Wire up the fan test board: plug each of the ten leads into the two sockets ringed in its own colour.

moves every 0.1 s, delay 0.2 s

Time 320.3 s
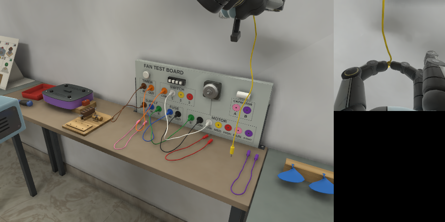C527 R566511434557518580418500558004t500484657i530603673m500512662r470594677e436429406

R501522497500495500500t500509494m500484489
R500527499500497500500r500500499
R495530500498499501500i500504497r500501499
R487529500495500503500r500502499
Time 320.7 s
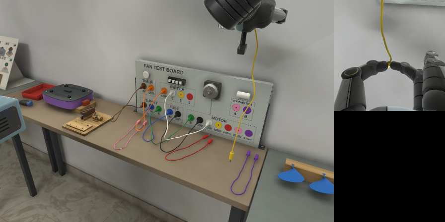C527 R567519433549518585413500550004t500484657i530603673m500512662r470592678e446435407

R479529499492500505500
R476529500490500506500i500506496m500482488r500502500
R475533500488500507500t500511493m500479486
R473535501488500507500t500513491m500476483
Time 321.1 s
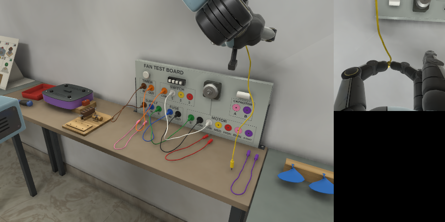C527 R560533432547529583413500550004t500484657i530601674m500512662r470594676e446438410

R473538500488500507500t500515490m500473480
R475542500488500507500t500517489m500471478e491506518
R477546500487500507500t500519487m500468474
R477549502487500508500
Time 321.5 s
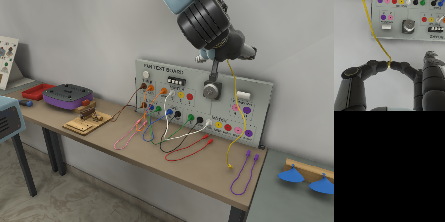C527 R550547432545544578413500550004t500484657i530602674m500512662r470595677e443437414

R476550506488500508500
R476549512489500508500
R475544522492500507500
R473537532495500506500e488514527
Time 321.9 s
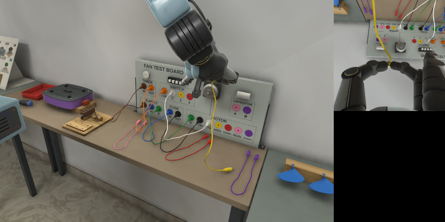C527 R540567433539561569413499550004t500484657i530602674m500512662r470595677e441442422

R472533537497500505500
R471531539498500504500t500516490i500504497m500472479r500498500
R470531537499500504500t500512492i500502499m500476483r500495502
R470531536499500504500t500509494m500481487r500495502
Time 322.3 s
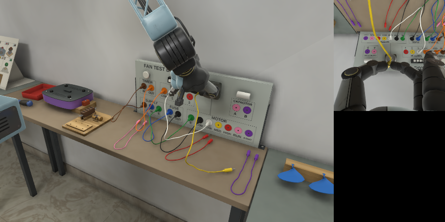C527 R529583446534568565413496550004t500484657i530602674m500512662r470595677e437448432

R469532536499500504500t500508495i500504497m500483488r500498501
R469532537499500504500i500504497r500501499
R470531537499500504500r500503499e483518524
R473530538499500504500
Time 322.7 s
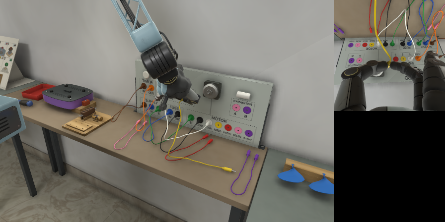C527 R517596461530571564414492550004t500484657i530603674m500512662r470590678e431454441

R480527542499500503500
R492520545499500503500i500507496r500501499
R504512543t500511493m500481487r500501499
R512506537t500513492m500478485
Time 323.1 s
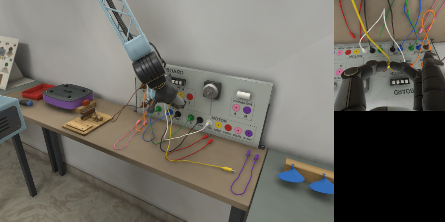C527 R507608477527573563414488550004t500483658i530601675m500511661r470593677e425461450

R514502531500500501500t500515491m500475482
R515499527t500517489m500473479
R511499519t500518488m500470477
R505499509m500471477
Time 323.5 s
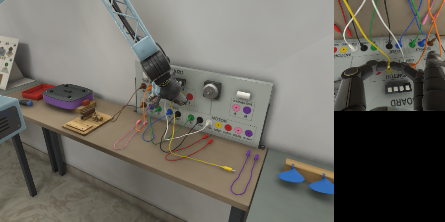C527 R511610492525574562415487550004t500483658i530606671m500511661r470594676e425466453

R501499502t500515490i500499500m500475482r500497502
Rt500512492i500497501m500480486r500494503
Rt500509494i500499500m500484489r500496502
Rt500511494i500504497m500482489r500500499
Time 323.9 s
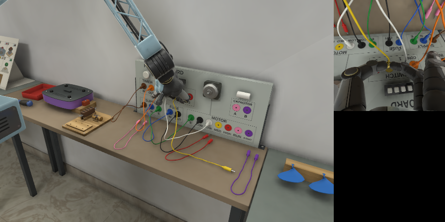C527 R514610496525574562415486550004t500483658i530604673m500511661r470593677e426467454

R500500499i500507495r500503499
hold
R501500499
Ri500508495r500501499
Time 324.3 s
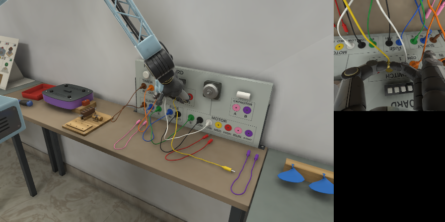C527 R514610496525574562415486550004t500483658i530600675m500511661r470592677e426467454

hold
hold
hold
hold
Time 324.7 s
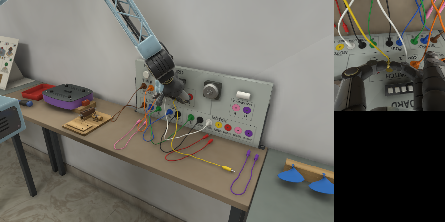C527 R514610496525574562415486550004t500483658i530603673m500511661r470593677e426467454

hold
hold
hold
hold
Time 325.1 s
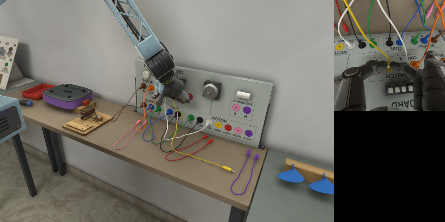C527 R514610496525574562415486550004t500483658i530604673m500511661r470594676e426467454

R499500503500498499500
R499500506500497499500
R501500508
R503500507500499500500
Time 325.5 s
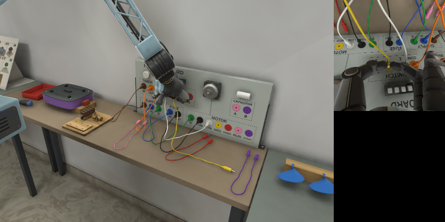C527 R514610496525574563414487549004t500483658i530604673m500511661r470594676e426467454

R503499506
R503499505500499500500
R502499504500497499500
R502500502500495499500
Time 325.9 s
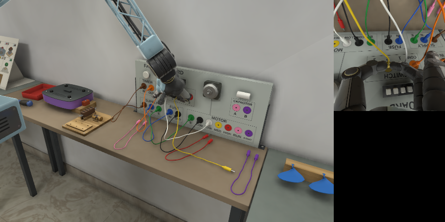C527 R515610499524574563413487548004t500483658i530604673m500511661r470594676e427468454

R502500502501495500500t500512493m500481488r500501500
R502500504t500514492m500478485
R502500505t500516491m500475483
R502499506t500517489m500472480
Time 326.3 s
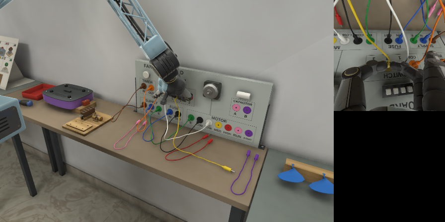C527 R515610500520573565410488543004t500483658i530604673m500511662r470595676e428469454

R501500504t500519488m500469477e498503503
Rt500521486m500467474
hold
hold
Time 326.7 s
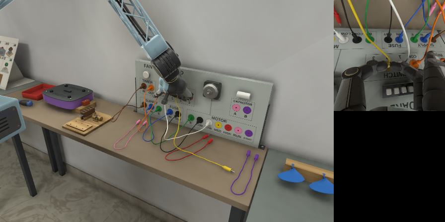C527 R516610501520573565410487542004t500484658i530604673m500511662r470595676e429469454

hold
R500500502i500505496
R500500501t500514491i500510493m500477483r500509495
R500501500500499500500t500503496i500516488m500494493r500517491
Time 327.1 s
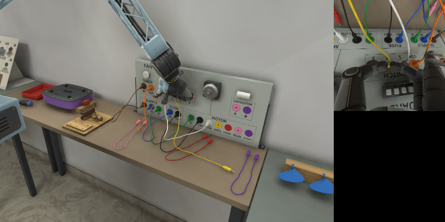C527 R516610501520573565410487542004t500484658i530604673m500511662r470595676e429469454

R499502499t500496500m500506498r500522487
R497504497499496500500t500495500i500511491m500508498r500519487
R496505495499494500500t500495500i500508494m500509500r500513490
R497505497499495500500t500497500i500505496m500504500r500508493
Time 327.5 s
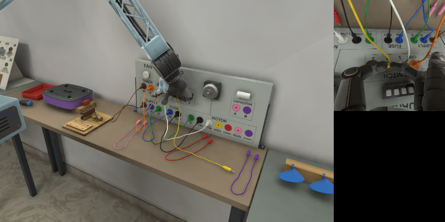C527 R516611501520574565410487541007t500482658i530614666m500513659r470614666e429470454

R499505499t500499500i500505496
R499503501i500505496m500499500
Ri500505496r500503497
Ri500505496
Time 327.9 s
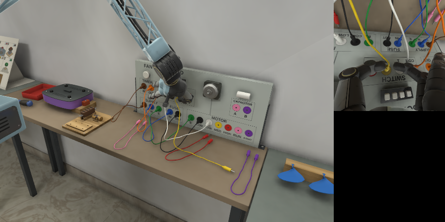C527 R514613500516574565408488536017t500479658i530619662m500519660r470623659e430471455

Rt500504500m500497500r500502498
R500500500t500505500i500502498m500496500
Rm500496500
Rt500504500m500495500r500503497
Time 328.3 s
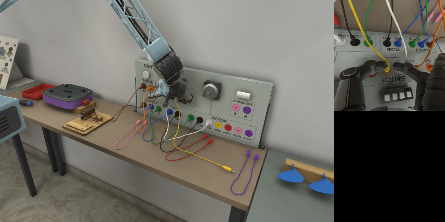C527 R514613500516574565408488536014t500480658i530623659m500518660r470622660e431471455

Rt500503500m500495500
Rt500504500m500495500
Rt500499500m500495500
Rm500495500
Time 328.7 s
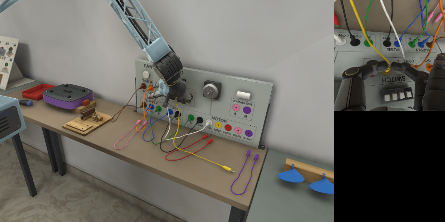C527 R514613500516574565408488536004t500485658i530622659m500512660r470621660e431471455

Rm500495500
Rt500501500m500499500
Rt500505498i500501499m500495497r500502498
Rt500507497i500496503m500492495r500497502
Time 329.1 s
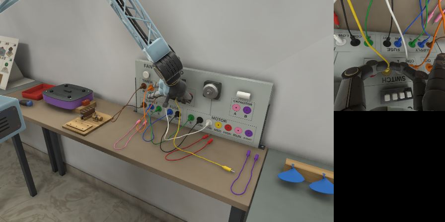C527 R514613500516574565408488536002t500483658i530622659m500508661r470621660e431471455

Ri500492506r500494505
Ri500492506r500493505
R500500501i500495503r500495503
R501500502i500499501r500496503
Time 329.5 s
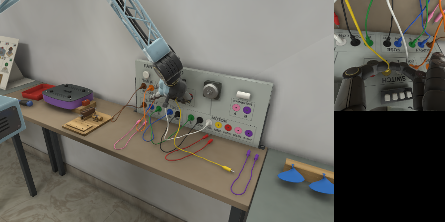C527 R514613500516574565408488536000t500485658i530612667m500508660r470614666e431471455

R501500504t500506497i500501499m500492495r500493504
R502500506t500507496m500490494
R503500508t500508496i500502499m500488494r500496502
R504499509t500508496m500487493r500495502
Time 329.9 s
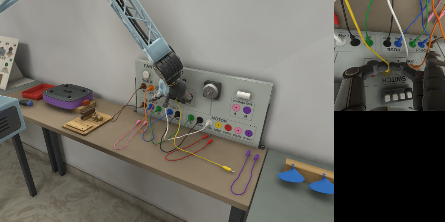C527 R515613500516574565408488537000t500485657i530606672m500508659r470606671e431472455

R504499509t500509495m500486492r500495503
R504501508t500510495m500484491r500494503
R504501509r500495502
R504501510i500501499r500497501
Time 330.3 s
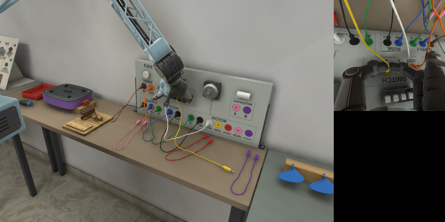C527 R515613502516574565408488537000t500486657i530606671m500508658r470600674e431472455

R504500511r500497501
hold
hold
R503500510
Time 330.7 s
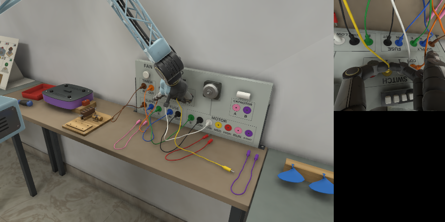C527 R516614502516574565408488537000t500487656i530603673m500508658r470595676e431473455

Rt500508497i500504498m500487494r500503499
R502499508t500501499i500508494m500497498r500514493
R502499506t500493502i500515489m500509502r500521487
R501499505t500490503i500512491m500513503r500521486
R500499502t500490503i500513490m500514503r500516489
R498500500t500492501i500509492m500515503r500510492
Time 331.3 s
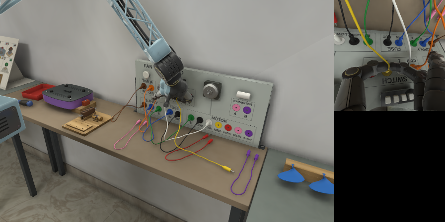C527 R516614502516574565408488537001t500485655i530611668m500510657r470607670e431473455

R497500498t500497500m500514503
R497499496i500502498m500511503
R496495493t500501500i500503497
R495490489i500503497m500504502
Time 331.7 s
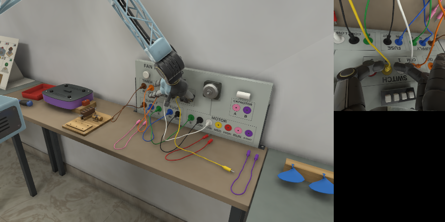C527 R516613502516574565408488536023t500475658i530621660m500522659r470623658e431472455

R496486484497500499500i500505496m500500501
R498484480494500498500i500503497m500495499
R499483476489499497500m500494498
R500480471485499496500i500505496
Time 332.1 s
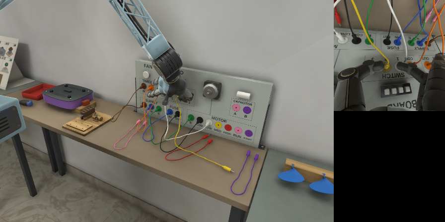C527 R514609496517576563408490537028t500476657i530621660m500528662r470624657e428466452

R503480465483502496500i500505496m500497499e474478495
R506483461484507496500
R508490461487512497500m500499500
R511496464493516499500
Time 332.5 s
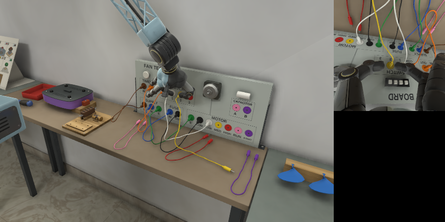C527 R514602486520584550407500537023t500476658i530622659m500523660r470624657e422459450

R512502468498518500500
R513506472501519500500
R511508475502519500500
R511508477503519499500
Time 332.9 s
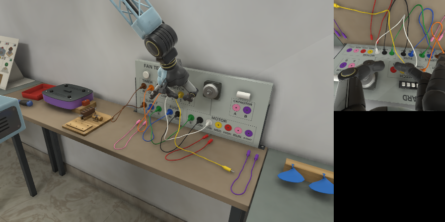C527 R519600471530588536417507555022t500476658i530624657m500522660r470624657e417455449

R511508478504519499500
R511509479504519499500
R512510480504519498500
R513511480504519498500e499517513
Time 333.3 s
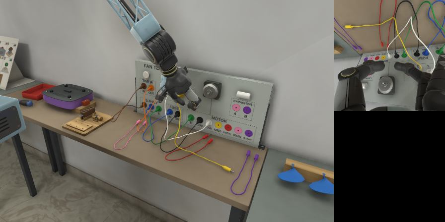C527 R524603460541586529437503578022t500476658i530624657m500522660r470624657e419458450

R513511480504519498500e500518513
R514511481503518498500
R515512481503518497500
R515513483503519497500
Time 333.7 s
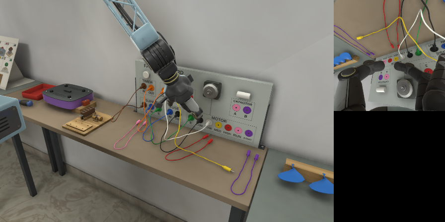C527 R529607453549584523457500590022t500476658i530624657m500522660r470624657e420463454

R515514484503519497500
R517515484502519497500
R518516485502518497500
R518517486502518497500
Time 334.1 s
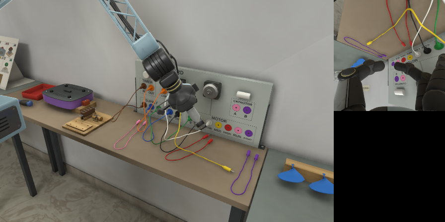C527 R536612445556582513482497598022t500476658i530624657m500522660r470624657e422470458

R519517487502519496500
R520517487501519496500
R520518488501519496500
R520518488501519497500
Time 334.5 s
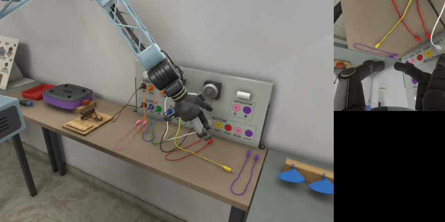C527 R543619438562579500509494599022t500476658i530624657m500522660r470624657e426479461

R520519487501518497500
R521519488501518496500
R520518489500517496500
R517515491500516497500
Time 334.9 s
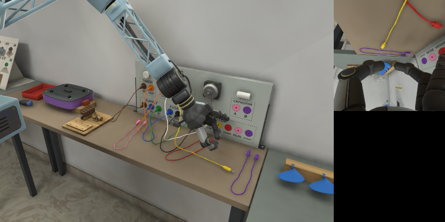C527 R553628432563576482538491592022t500476658i530624657m500522660r470624657e433492463

R512510493500511498500
R505505496500505499500
hold
hold
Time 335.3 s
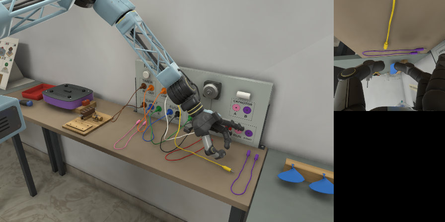C527 R559633429561574470554489583022t500476658i530624657m500522660r470624657e438498463

hold
R502509499
R503519498
R503526497
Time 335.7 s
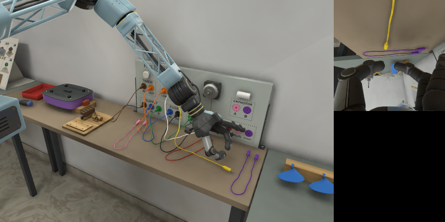C527 R559633429561573470555489583022t500476658i530624657m500522660r470624657e438499463

R503526497501499500500
R502523498
R501518498
R500510500
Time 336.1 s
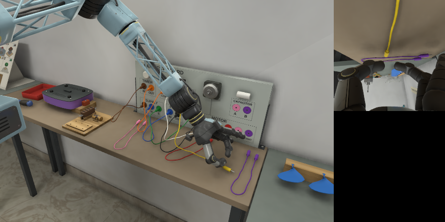C527 R560644427561574471554488583022t500476658i530624657m500522660r470624657e441509464

hold
hold
hold
R500504500
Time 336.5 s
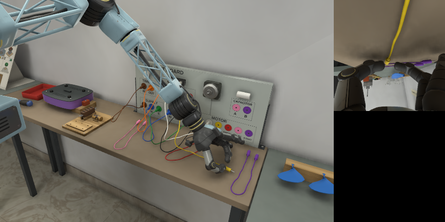C527 R560647427561574471554488583022t500476658i530624657m500522660r470624657e441512465

R499507500
R499509500
R499507500
R500505500
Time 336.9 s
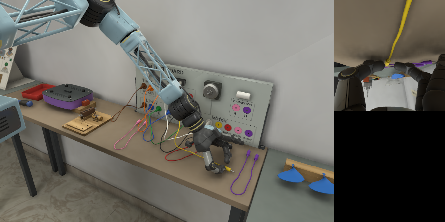C527 R560649428561574471554488583022t500476658i530624657m500522660r470624657e441514465

Rt500499501
Rt500501501m500497500
Rt500503502m500495500
hold
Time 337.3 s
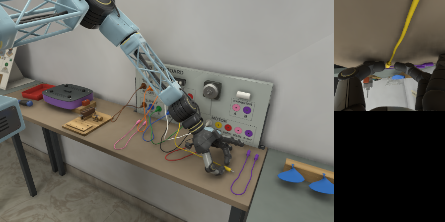C527 R560650427561574471554489583021t500478656i530625657m500522660r470624657e441514465

Rm500495500
Rt500502501m500495500
Rt500502501m500495500
Rt500503501m500495500
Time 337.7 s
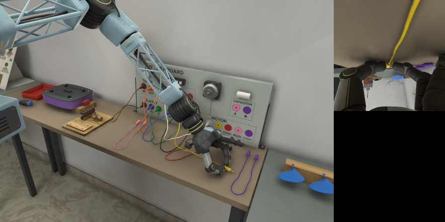C527 R560650427561574471554489583013t500480657i530625657m500517660r470624657e441514465

Rt500503501m500495500
Rt500501500m500495498
Rt500508496i500496503m500484490r500495504
Rt500515491i500493506m500475481r500493506
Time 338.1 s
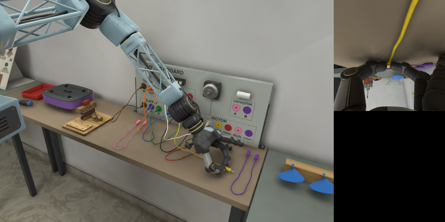C527 R560650427561574471554489583006t500482657i530625657m500512660r470624657e441514465

Rt500518489i500493506m500472478r500492506
R500500501t500520488i500492506m500470478r500492506
R500495500i500492506r500492506
R499489497i500492506r500492505
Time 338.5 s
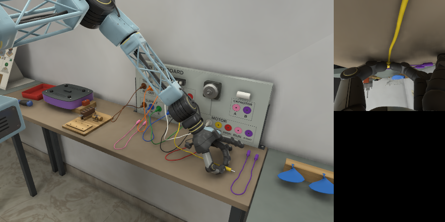C527 R560650427561574471554488583005t500482657i530622659m500511660r470617663e441514465

R497483494i500492506r500492505
R497481493t500517489i500492505m500473481r500492505
R497481493t500513491i500492505m500478485r500492505
R497487493t500510494i500492505m500483490r500492504
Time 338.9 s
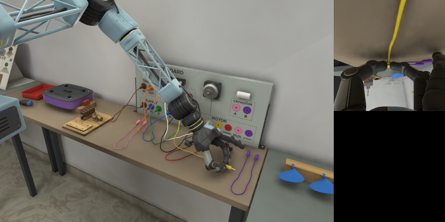C527 R560646426561574471554488583005t500483658i530613666m500511661r470608669e440510465

R498493497t500509495i500492505m500485491r500491504
Ri500492505r500492504
Ri500492504
hold
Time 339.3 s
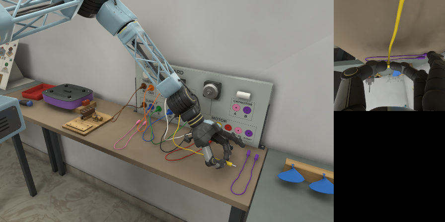C527 R559640424561574471554488583005t500483658i530604672m500511661r470598674e439505464

Rr500500499
R500499501500499500500i500498501r500501499
R499493502501493500500
R497487503502486500500
